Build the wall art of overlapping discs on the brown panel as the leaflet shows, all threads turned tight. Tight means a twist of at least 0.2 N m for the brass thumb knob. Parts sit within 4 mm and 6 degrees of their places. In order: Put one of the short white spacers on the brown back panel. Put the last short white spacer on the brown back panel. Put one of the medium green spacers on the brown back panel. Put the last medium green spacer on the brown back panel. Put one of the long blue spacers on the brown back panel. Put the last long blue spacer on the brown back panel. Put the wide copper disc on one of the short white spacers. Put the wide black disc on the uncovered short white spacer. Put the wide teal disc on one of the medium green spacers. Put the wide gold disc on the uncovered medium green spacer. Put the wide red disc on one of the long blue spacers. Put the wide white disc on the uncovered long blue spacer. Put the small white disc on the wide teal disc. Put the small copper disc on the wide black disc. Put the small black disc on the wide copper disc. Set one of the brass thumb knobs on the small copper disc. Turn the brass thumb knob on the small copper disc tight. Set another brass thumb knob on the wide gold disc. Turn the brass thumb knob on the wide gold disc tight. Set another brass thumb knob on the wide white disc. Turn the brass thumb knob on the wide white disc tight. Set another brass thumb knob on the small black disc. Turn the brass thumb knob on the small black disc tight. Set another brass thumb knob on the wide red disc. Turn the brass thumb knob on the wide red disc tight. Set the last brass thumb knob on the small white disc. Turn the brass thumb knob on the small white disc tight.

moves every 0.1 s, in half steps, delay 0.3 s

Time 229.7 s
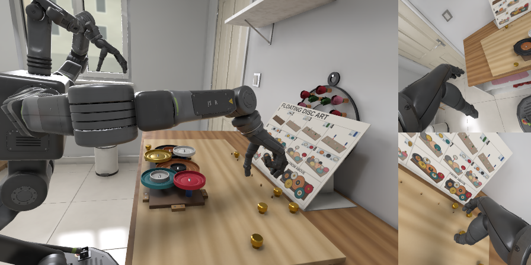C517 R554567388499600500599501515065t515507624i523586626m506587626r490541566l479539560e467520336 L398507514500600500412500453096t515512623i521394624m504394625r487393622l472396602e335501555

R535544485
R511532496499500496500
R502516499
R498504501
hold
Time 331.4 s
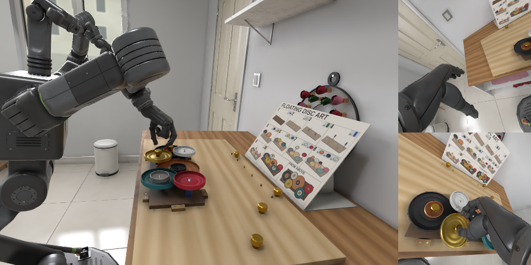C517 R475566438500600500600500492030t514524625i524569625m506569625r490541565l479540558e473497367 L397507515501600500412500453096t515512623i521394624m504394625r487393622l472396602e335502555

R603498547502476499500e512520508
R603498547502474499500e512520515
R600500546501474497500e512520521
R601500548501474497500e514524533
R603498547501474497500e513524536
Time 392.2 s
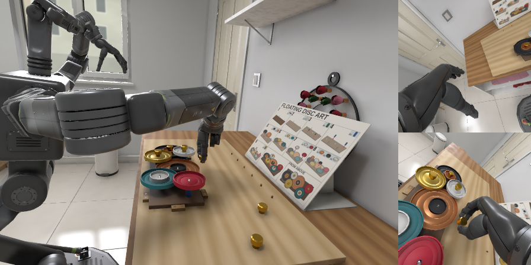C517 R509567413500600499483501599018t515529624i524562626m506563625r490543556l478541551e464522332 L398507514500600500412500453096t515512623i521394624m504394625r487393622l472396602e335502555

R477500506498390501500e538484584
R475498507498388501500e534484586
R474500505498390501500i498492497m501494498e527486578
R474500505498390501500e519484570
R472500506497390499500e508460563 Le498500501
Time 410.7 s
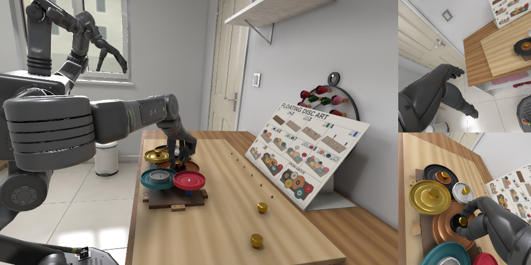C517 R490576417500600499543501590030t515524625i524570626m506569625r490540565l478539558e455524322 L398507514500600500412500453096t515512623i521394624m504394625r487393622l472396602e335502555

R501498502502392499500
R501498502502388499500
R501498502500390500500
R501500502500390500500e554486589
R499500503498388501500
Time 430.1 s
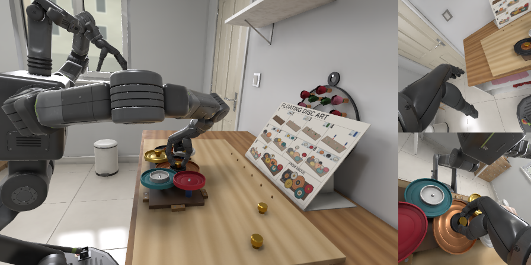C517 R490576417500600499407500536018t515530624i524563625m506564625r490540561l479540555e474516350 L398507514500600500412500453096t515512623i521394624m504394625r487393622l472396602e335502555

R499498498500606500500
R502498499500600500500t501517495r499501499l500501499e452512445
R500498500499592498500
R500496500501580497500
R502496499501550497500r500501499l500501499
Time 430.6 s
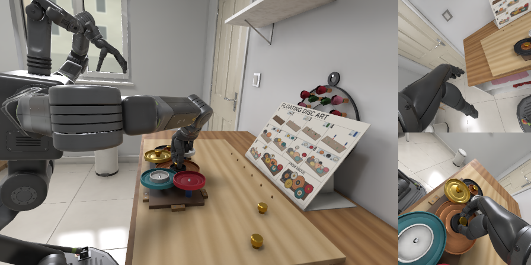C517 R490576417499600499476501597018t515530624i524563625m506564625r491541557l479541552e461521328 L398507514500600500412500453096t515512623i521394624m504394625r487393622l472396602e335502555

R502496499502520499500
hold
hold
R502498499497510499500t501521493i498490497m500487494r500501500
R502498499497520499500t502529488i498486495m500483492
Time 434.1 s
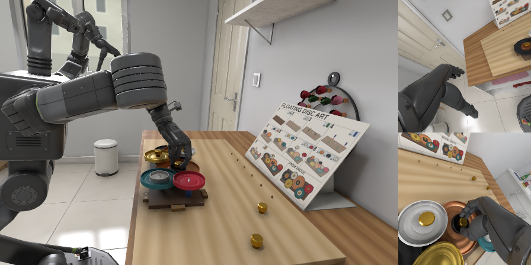C517 R490576418501600501582500442022t506528623i524563625m508566626r490543556l478542551e475509356 L398507515500600500412500453096t515512623i521394624m504394625r487393622l472396602e335502555

Rr500498505l501498505
R499496498t502501500m499499500r500500503l500500503
R499492498t502501500r500501503l500500502
R501478497r500500502l500500502
R505458496500498500500e489480487
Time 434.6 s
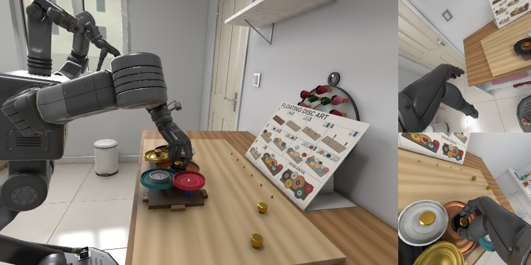C517 R490576418501600501582500442031t513524624i524569625m507570625r490540562l479539556e475509356 L398507515500600500412500453096t515512623i521394624m504394625r487393622l472396602e335502555

R525454482500484500500r500499501e478484459
R554470463500464500500r500499501
R572488448500450500500l500499500
R574498447500444500500
R565500452499444498500
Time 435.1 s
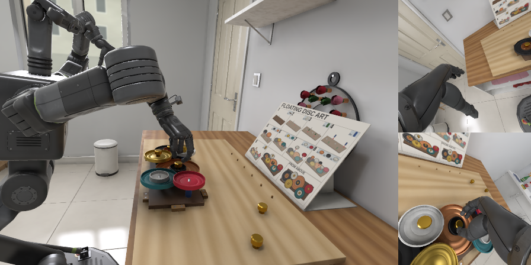C517 R492570417501600501584500446030t515524624i524569626m506569625r490541565l479540559e472506353 L398507515500600500412500453096t515512623i521394624m504394625r487393622l472396602e335502555

R561498458499444498500
R558498461500444500500
R556498462502444499500
R556500462502444499500
R554500463499444498500
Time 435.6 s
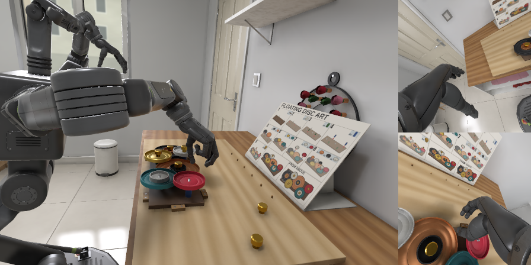C517 R509568405499600501599501490030t515524624i524569626m506569625r490540566l478539559e462516331 L398507514500600500412500453096t515512623i521394624m504394625r487393622l472396602e335502555

R554500463499444498500
R556498460499444498500
R557498459500444500500e501498504
R559498459500442500500e510492511
R565496457501442497500e524492523
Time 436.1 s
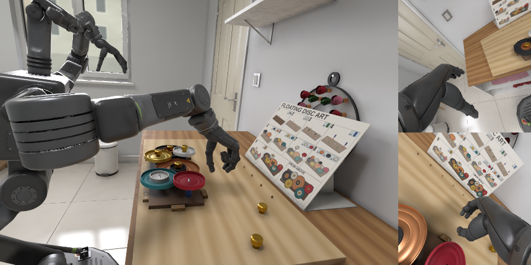C517 R524569395499600500592501538030t515524624i524569626m506569625r490540566l478539559e455524322 L398507514500600500412500453096t515512623i521394624m504394625r487393622l472396602e335502555

R568498453499444498500e537494537
R574506451499450498500e547494553
R576518451501460497500e555496567
R556530462501476497500e544508554
R527538481
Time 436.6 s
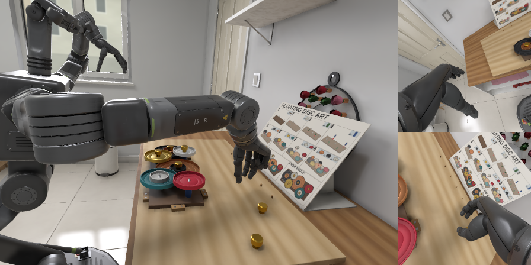C517 R540569383499600499563501578030t515524624i524569626m506569625r490540566l478539559e460523326 L398507514500600500412500453096t515512623i521394624m504394625r487393622l472396602e335502555

R505534496499498498500
R497520499
hold
R498500501
hold
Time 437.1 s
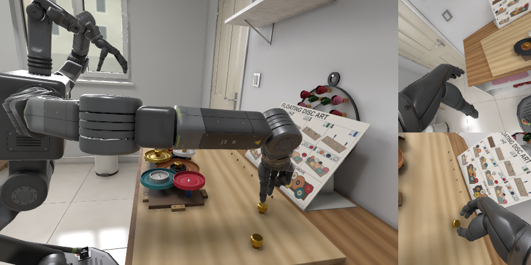C517 R551577376499600500547500588030t515524624i524569626m506569625r490540566l478539559e468525337 L398507514500600500412500453096t515512623i521394624m504394625r487393622l472396602e335502555

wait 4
R498496501
hold
R499496503
hold
hold
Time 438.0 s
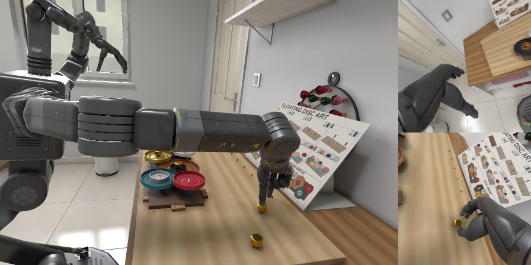C517 R551577376500600500547500588030t515524624i524569626m506569625r490540566l478539559e468525336 L398507514500600500412500453096t515512623i521394624m504394625r487393622l472396602e335502555

hold
R497512499t500498500i499503500m500502500
R497528499
R497534499t500498500m500502500
R498528501i500501500
R498516501
R498508501
R498500501
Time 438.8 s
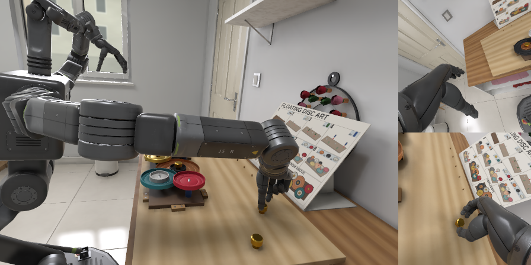C517 R551582376500600500547500588034t515523624i523571626m506571625r490540566l478539559e468527336 L398507514500600500412500453096t515512623i521394624m504394625r487393622l472396602e335502555

hold
hold
Rt500503500i500497500m500497500
Rt500505500i500494500m500495500
Rt500505500m500495500
Rt500505500i500494500m500495500
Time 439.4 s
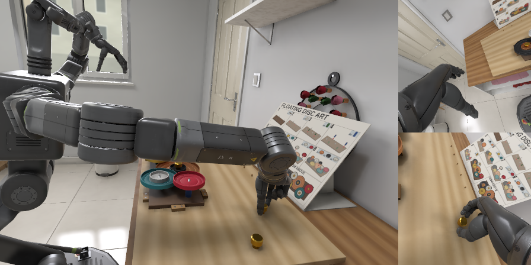C517 R551585376500600500547500588034t515522624i523572626m506572625r490540566l478539559e468528336 L398507514500600500412500453096t515512623i521394624m504394625r487393622l472396602e335502555

Rt500504500i500494500m500495500
Rt500502500i500494500m500495500
Ri500498500m500499500
Rt501507498i500497498m500498498
Rt501513497i499495498m500496498r500500497l501501498
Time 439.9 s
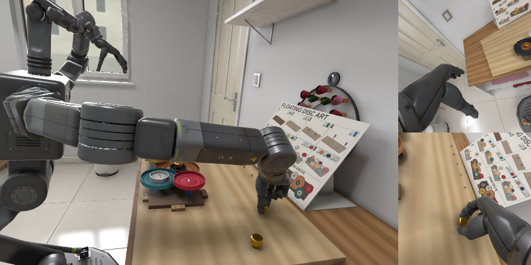C517 R551585376500600500547500588021t515528625i524564626m506565626r490540566l478539559e468528336 L398507514500600500412500453096t515512623i521394624m504394625r487393622l472396602e335502555

Rt501516495i499493497m500494497
Rr500500497l501501497
Ri499492498m499492498r500500497
Rr500500497l500500498
Rr500500497l500500498
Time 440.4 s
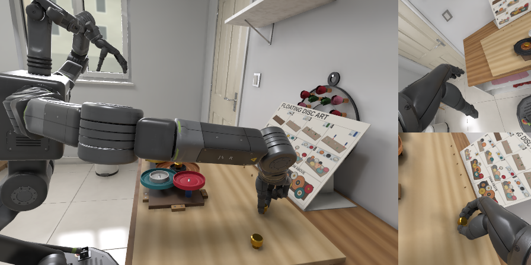C517 R551585376500600500547500588019t515530624i524563625m507564625r490540563l479540557e468528336 L398507514500600500412500453096t515512623i521394624m504394625r487393622l472396602e335502555

hold
Rm500493497r500501497l500501498
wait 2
R496470501r499501498l500501498
R494440500
R482410504e488466485
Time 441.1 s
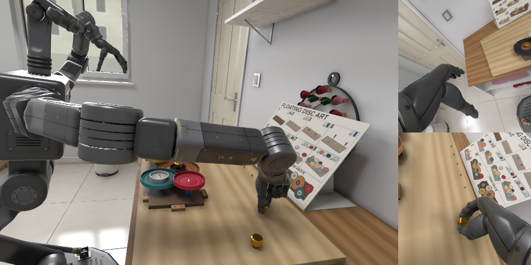C517 R551585376500600500547500588019t515529624i524562626m506563626r491541558l479541553e468528336 L398507514500600500412500453096t515512623i521394624m504394625r487393622l472396602e335502555

R466400506t502514497r500502499
R440408512
R416428514
R398460519
R394482520500492500500
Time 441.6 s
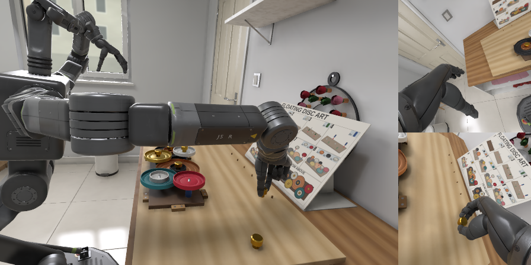C517 R548570377500600500547500588019t515529624i524562626m506563625r490542556l478542551e465523333 L398507514500600500412500453096t515512623i521394624m504394625r487393622l472396602e335502555

R412496516499458503500
R438498512499418503500
R459500511499394503500e535476538
R467500510501388502500e547470551
R469496509501388502500e552474560
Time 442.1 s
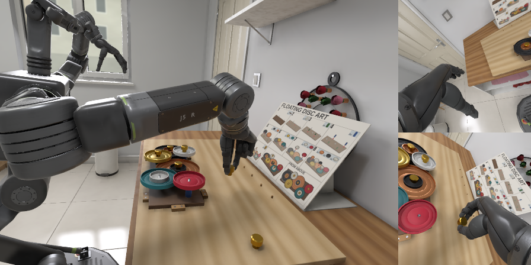C517 R525560380501600499537500593019t515529625i524562626m506563625r490543556l478542551e453526320 L397507514500600500412500453096t515512623i521394624m504394625r487393622l472396602e335502555

R469498509501390502500e552480564
R471498509501390502500e548484565
R471500509501390502500e543482565
R475500507501400502500e533486554
R478500508501414502500e519468546
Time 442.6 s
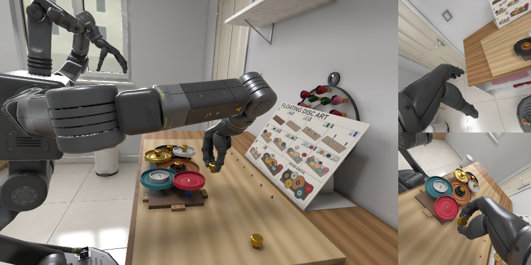C517 R516560382501600499447501585019t515529625i524562626m506563625r490543556l478542551e464520331 L398507514500600500412500453096t515512623i521394624m504394625r487393622l472396602e335502555

R477502506501418502500e510446543
R474500505498408501500e500424547
R470498505498398501500e494426543
R464502507498394501500e491446529
R464508507500404500500e493472509
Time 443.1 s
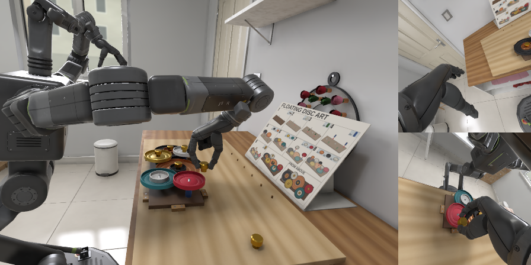C517 R510561384500600501401500517019t515529625i524562626m506563625r490543556l478542551e470513344 L398508514500600500412500453096t515512623i521394624m504394625r487393622l472396602e335502555

R472516506500432500500e495498493
R484522502501462502500e501512491
R492520501e505516496
R498510501
hold
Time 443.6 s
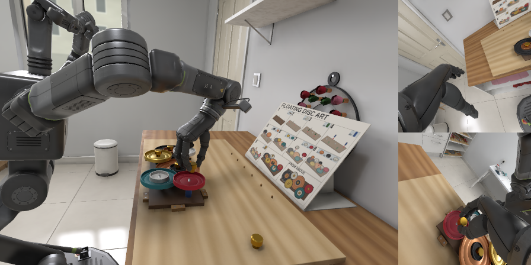C517 R502563385501600500421501439019t515529625i524562626m506563625r490543556l478542551e469502349 L398507515500600500412500453096t515512623i521394624m504394625r487393622l472396602e335502555

hold
hold
R497504499
R497508499
hold
R497500499
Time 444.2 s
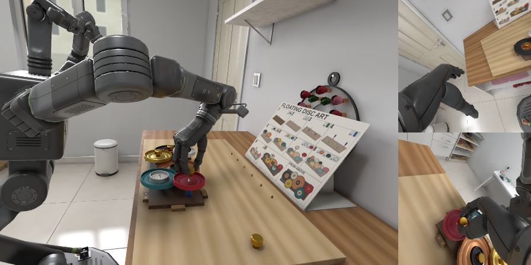C517 R501566385500600500424500435019t515529625i524562626m506563625r490543556l478542551e469504349 L398507514500600500412500453096t515512623i521394624m504394625r487393622l472396602e335502555

hold
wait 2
R500498500
hold
R500502500
R500506500
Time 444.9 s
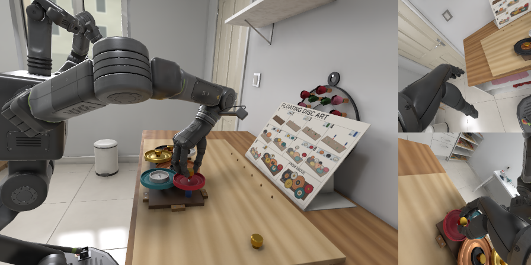C517 R501567385500600500424500435019t515529625i524562626m506563625r490543556l478542551e470505348 L398507514500600500412500453096t515512623i521394624m504394625r487393622l472396602e335502555

R497510499
R497506499
hold
hold
R497500499499510498500t502518494i498491497m500493497
R499500498499526498500t502521493i498490497m500492496e501514491
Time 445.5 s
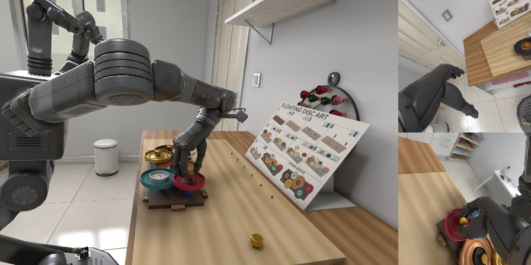C517 R501569385500600500424500435019t515529625i524562625m506563625r490543556l478542551e470505348 L398507515500600500412500453096t515512623i521394624m504394625r487393622l472396602e335502555

R499498498500548500500t503521493m500491496
R499498498500570500500
R497498499500592500500
R499498498502608499500
R499500498502614499500e471544434
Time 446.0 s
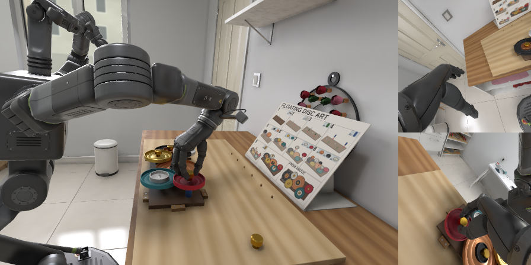C517 R501569385500600500414500449018t514529624i524562625m506563625r490543556l478542551e470507347 L398507515500600500412500453096t515512623i521394624m504394625r487393622l472396602e335502555

R499498498502616499500
R499498498500616500500e454554421
R499498498500616500500
R499498498502618499500
R499498498501618497500
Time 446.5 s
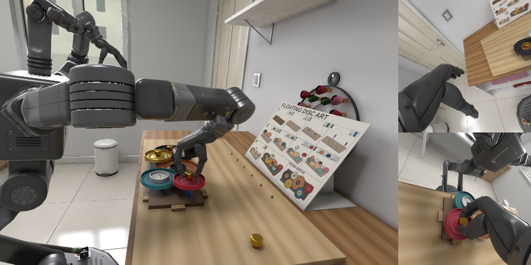C517 R501569385500600500407500537018t514530624i524562626m506564625r490543556l478542551e465516334 L398507515500600500412500453096t515512623i521394624m504394625r487393622l472396602e335502555

R499498498499618498500
R499498498500616500500
R499498498501612497500t504519494i497489496
R499498498501608497500
R499498498499604498500e460538483
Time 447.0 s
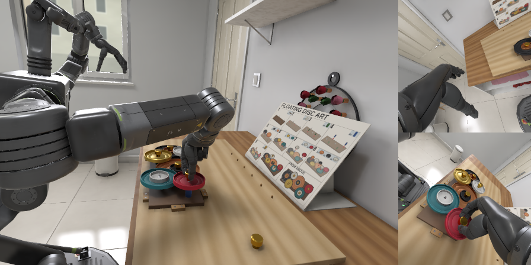C517 R501569385500600499484501599018t514530624i524562626m506564625r490543556l478542551e448529316 L398507514500600500412500453096t515512623i521394624m504394625r487393622l472396602e335502555

R499498498499602498500
R500498500499604498500
R499498498499604498500
R500498500497606499500
R500498500498610501500
